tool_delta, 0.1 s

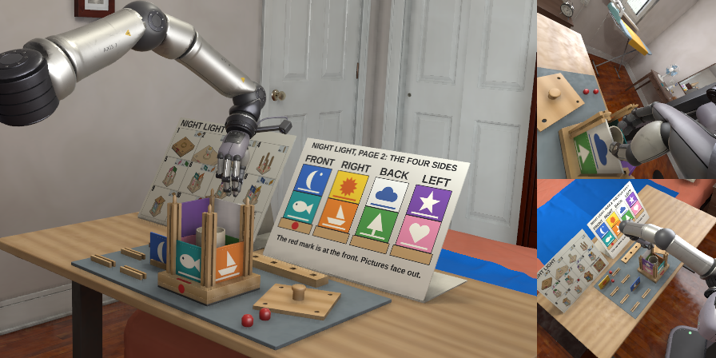R -54 321 1489, -3 100 -3, -28 -3 -96, 21, tips 13 22 104, 20 57 105, 6 56 105, -8 34 55. Base. Camera 526, 1 20 98, 100 -4 0

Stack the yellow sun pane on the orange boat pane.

R499473493501500444501t500500500i500500500m500500500r500500500 B500500500
